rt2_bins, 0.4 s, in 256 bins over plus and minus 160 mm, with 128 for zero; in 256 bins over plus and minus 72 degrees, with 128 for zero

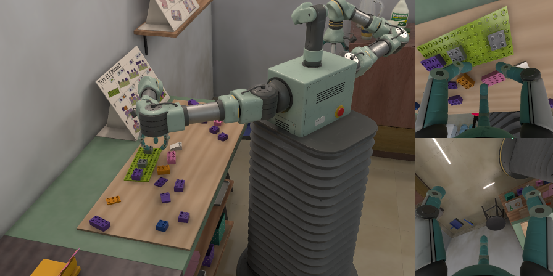R 260 -428 239, 0 0 -100, 37 93 0, 142, tips 0 -82 147, 71 41 147, -71 41 147. L 403 432 80, -4 4 -100, 80 -59 -6, 50, tips 0 33 146, 29 -17 146, -29 -16 147. Base. Camera -963 1225 1056, 68 -52 -52, -62 -78 -3

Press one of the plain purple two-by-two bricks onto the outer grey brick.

0 128 127 128 128 128 128 0 128 128 128 128 128 128 128 128 128 135 37 136 127 126 160 165 128 128 128 128 128 128 128 128 128 128 128 128
